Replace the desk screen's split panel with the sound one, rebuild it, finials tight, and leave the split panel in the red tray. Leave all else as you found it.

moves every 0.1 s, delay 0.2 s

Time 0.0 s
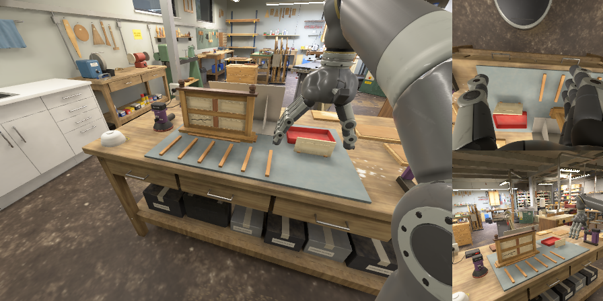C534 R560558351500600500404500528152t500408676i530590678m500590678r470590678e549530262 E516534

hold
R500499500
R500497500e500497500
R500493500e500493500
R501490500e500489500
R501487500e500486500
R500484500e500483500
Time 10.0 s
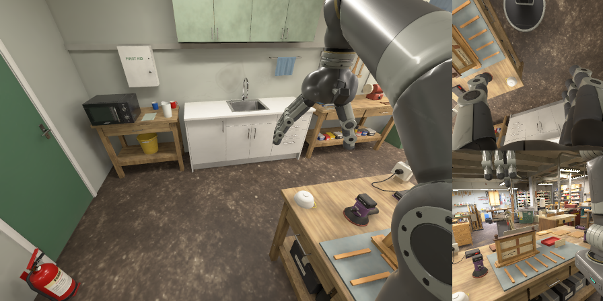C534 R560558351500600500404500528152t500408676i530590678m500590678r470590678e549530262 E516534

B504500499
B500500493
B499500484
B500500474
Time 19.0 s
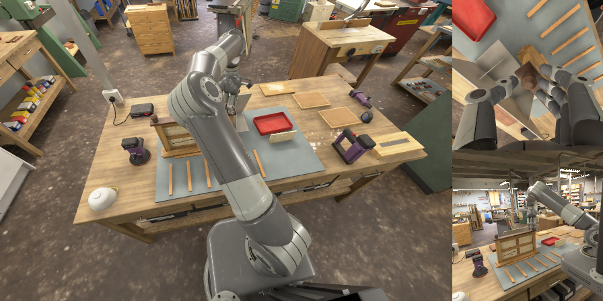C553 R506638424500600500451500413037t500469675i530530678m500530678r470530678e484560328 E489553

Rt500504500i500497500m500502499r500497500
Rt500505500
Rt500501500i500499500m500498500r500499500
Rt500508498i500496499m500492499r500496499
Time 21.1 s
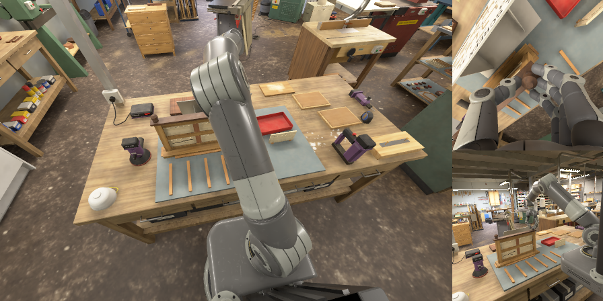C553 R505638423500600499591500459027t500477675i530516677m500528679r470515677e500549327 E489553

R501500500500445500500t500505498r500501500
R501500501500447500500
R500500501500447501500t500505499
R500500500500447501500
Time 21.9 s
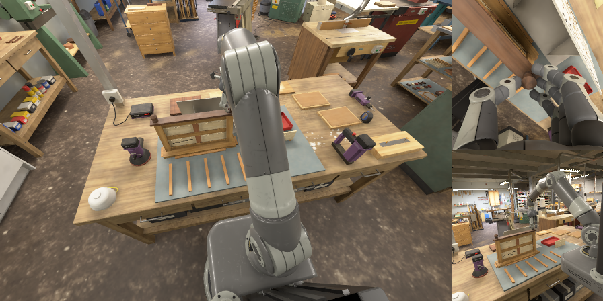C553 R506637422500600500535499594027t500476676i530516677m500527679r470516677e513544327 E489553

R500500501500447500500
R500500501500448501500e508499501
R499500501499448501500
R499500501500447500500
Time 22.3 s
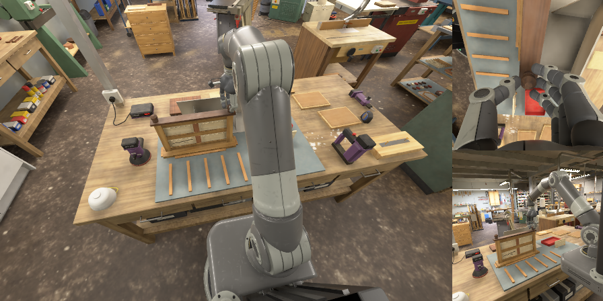C553 R506637422501600500466500594027t500476676i530516677m500526679r470516677e517544327 E489553

R499500500500447500500
R499500500500447500500
R499500501499447500500
R499500501499448500500
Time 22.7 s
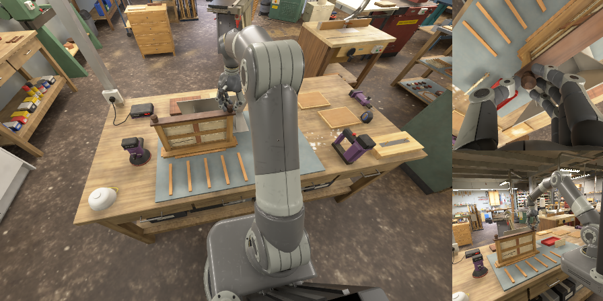C553 R506637423500600500409500540027t500475676i530516677m500526679r470516677e521543328 E489553

R499500501500449500500
R499500500500453500500
R500500500500471500500
R500500500500490500500
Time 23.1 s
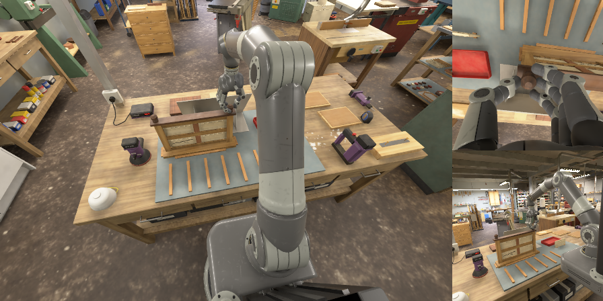C553 R506637423500600500407500464027t500475676i530516677m500526679r470516677e526544329 E489553

hold
Rt500508498i500499500r500499500
Rt500506498m500494498
Rt500502499i500499500m500498499r500499500
Rt500499500i500501500m500501500r500501500
Rt500497500i500503500m500502500r500503500
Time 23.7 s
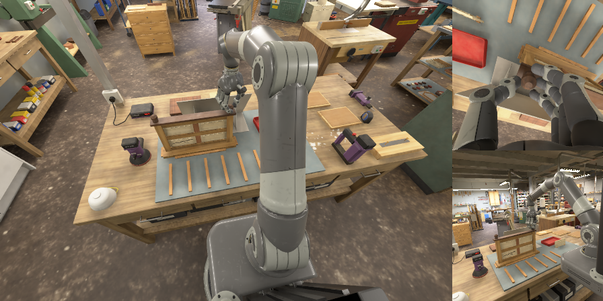C553 R506637423500600500414500449028t500475676i530515677m500527679r470515677e528544330 E489553

Rt500496500i500505500m500503500r500505500
Rt500496500i500506500m500504500r500506500
Rt500493500i500511501m500504500r500511501
Rt500496500i500510501m500501499r500510501
Ri500508501r500508501
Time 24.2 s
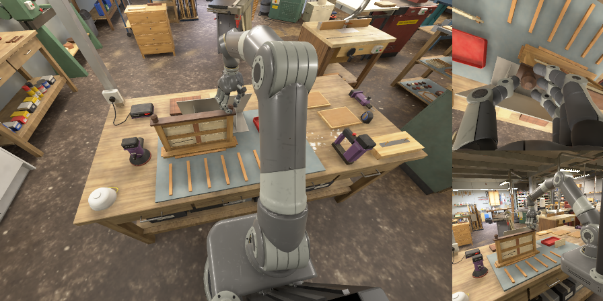C553 R506637423500600500414500449037t500471676i530522677m500531679r470521677e528544330 E489553

hold
R500500500500503500500
R500500500500522500500
R500500499500542500500r500501500
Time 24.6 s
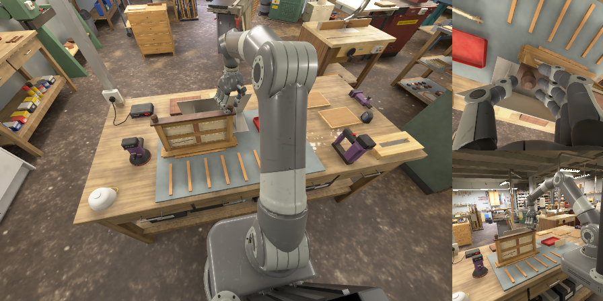C553 R506637423500600500413500450039t500468676i530529678m500530678r470529678e528544330 E489553

R500500499500550500500
R499500499500551500500
R500500499500552500500
R500500499500552500500
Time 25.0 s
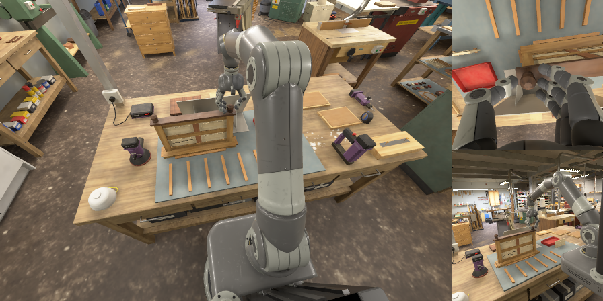C553 R506638423500600500400500508039t500468676i530529678m500530678r470530678e525544329 E489553

R500500499500551500500
R499500500500551500500
R499500500500552500500
R500500500500552500500
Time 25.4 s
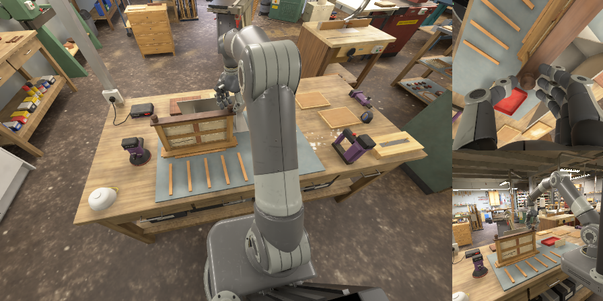C553 R506638423500600500443500582039t500468676i530529678m500530678r470530678e519544328 E489553

R500500500500551500500
R500500500500551500500
R499499500501552500500
R499499500501552500500
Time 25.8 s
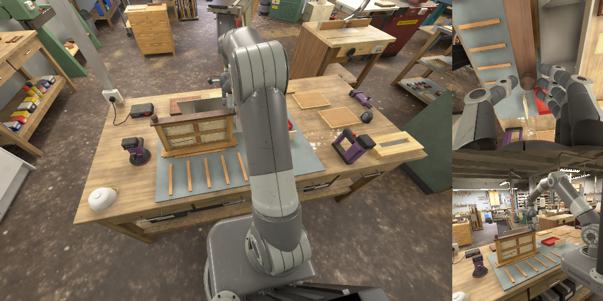C553 R506638423500600500509500600039t500468676i530529678m500530678r470530678e516544328 E489553

R499499500500553500500e483504498
R500500500500554500500
R499501501500554500500
R500500500500554500500
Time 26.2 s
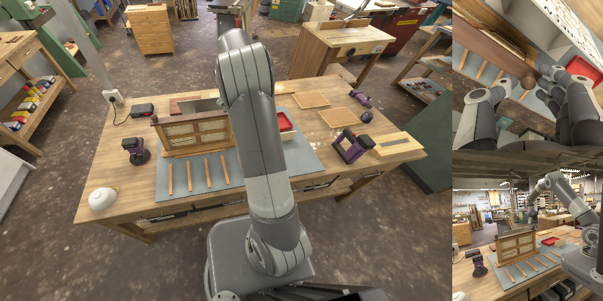C553 R505637423500600500578500562039t500468676i530529678m500530678r470530678e509545327 E489553

R501500501500554500500
R500500501500554500500
R500500500500554500500
R500500500500554500500
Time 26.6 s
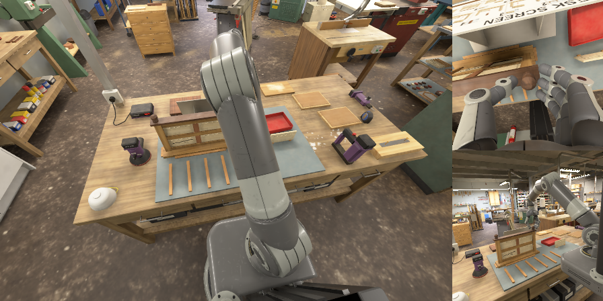C553 R506637423500600500599500485039t500468676i530529678m500530678r470530678e503547326 E489553

R501501500500555500500
R500500501500556500500
R500500501500557500500
R500500500500546500500t500505500i500496500m500493500r500493500
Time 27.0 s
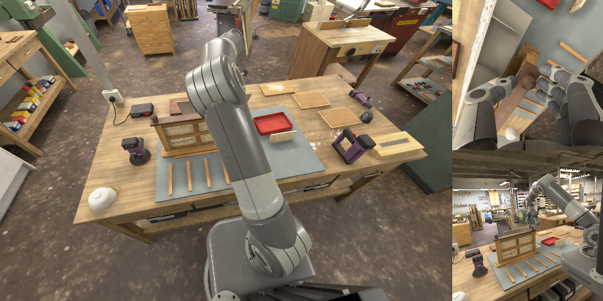C553 R506637423500600500555500416039t500468676i530529678m500530678r470530678e496551326 E489553

R501500500499523500500m500490500r500491500
Ri500496500m500495500r500496500
Rt500505500i500496500m500501500r500496500
Rt500504500i500496500r500497500
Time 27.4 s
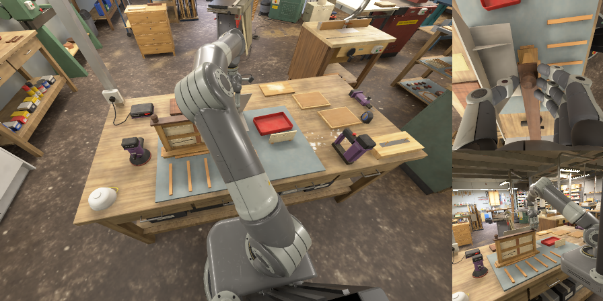C553 R506637423500600500504500400032t500472676i530526678m500527678r470524678e490555327 E489553

Rt500504500i500496500
R500500500t500502499i500501500m500497499r500500499
Rt500507497i500498499m500493498r500498499
Rt500512495i500496498m500490497r500496498
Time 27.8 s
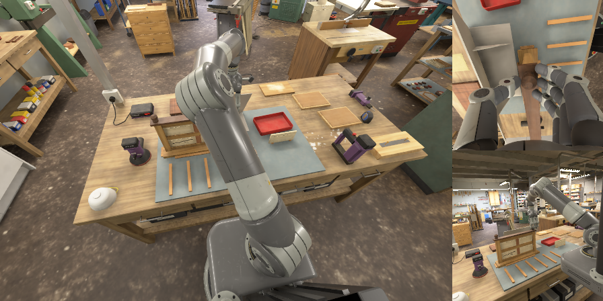C553 R506637423500600500505500400029t500475676i530523678m500528678r470521677e490555327 E489553

Rt500513495i500494498m500490497r500495498
R500500499500489500500m500489498r500495499
R500499499501468500500t500512496
R500499499501452500500i500498500
R500499499500446500500t500512496m500488497
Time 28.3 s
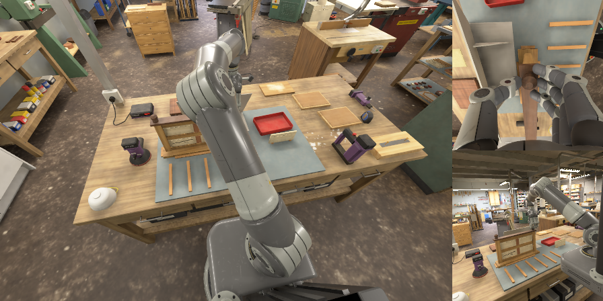C553 R506638423500600500518500402026t500477675i530518676m500527678r470516676e491555327 E489553

R500499499500445500500r500499500
R501500499500445500500i500499500m500487497
R501500499500445500500r500499500
R501499500500445501500
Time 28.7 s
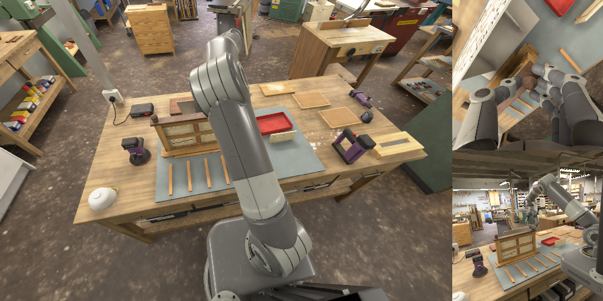C553 R505637423500600500589499454026t500478675i530516676m500528678r470515676e500549327 E489553

R502500500500445501500t500511497m500487497
R502500500501446501500t500510497
R502500501501446500500t500510497i500501500m500488497r500501500
R502500501500445500500t500509497m500489497
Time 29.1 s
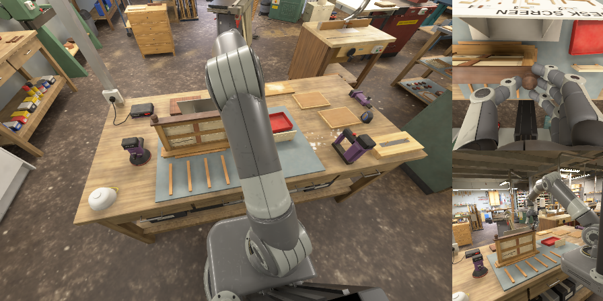C553 R505637423500600500597500525026t500478675i530516676m500527678r470514676e505547327 E489553

R502500501500446500500t500508498i500502501r500502501
R501500501500447501500
R500500501500447500500m500490498
R500500502500448500500t500507497
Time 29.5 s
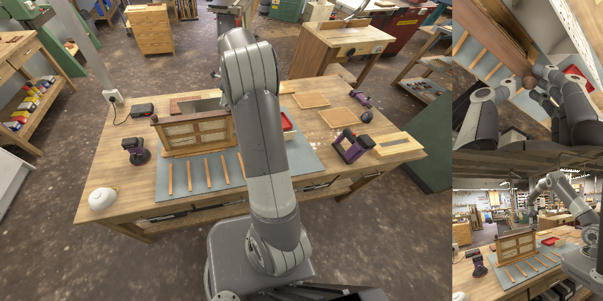C553 R506637422500600500538500592027t500477676i530517676m500527679r470516676e513544327 E489553

R500500502500448500500t500507498i500501500m500491498r500501500
R500501501499448500500t500506498m500492498
R500501501499448500500
R499500502500448501500
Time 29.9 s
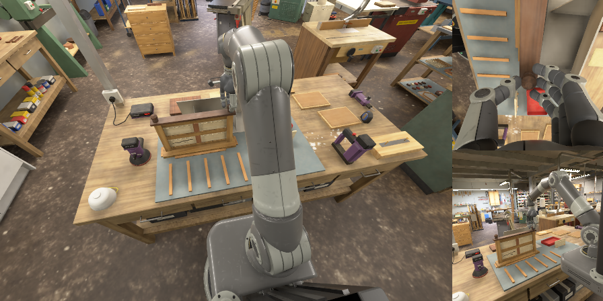C553 R506637422501600500461500592027t500476676i530518677m500527679r470516677e518544328 E489553

R499500501500448501500e507500502
R499501501500448500500t500508497
R498501501500448500500
R498500501500448500500
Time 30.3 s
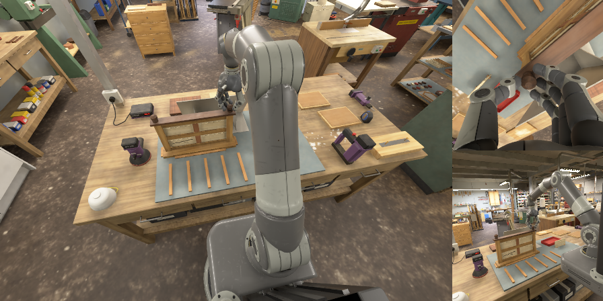C553 R506637423500600500411500545027t500476676i530518677m500526679r470517677e521543328 E489553

R499500501500448500500t500509497m500492498
R498500501500448500500i500499500r500499500
R498500500499448500500t500510497m500491497
R498500500499449500500
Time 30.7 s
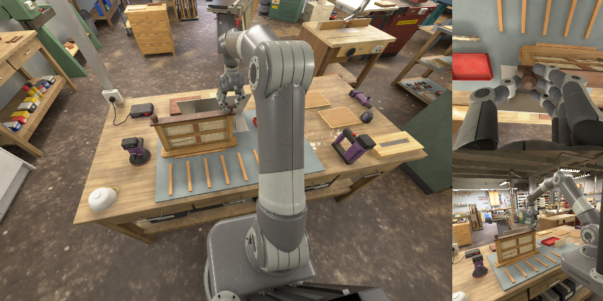C553 R506637423500600500405500468027t500476676i530518677m500526679r470517677e526544329 E489553

R498500500500449500500
R499500500500462500500
R499500499500483500500t500508497
Rt500507498i500501500m500491498r500501500
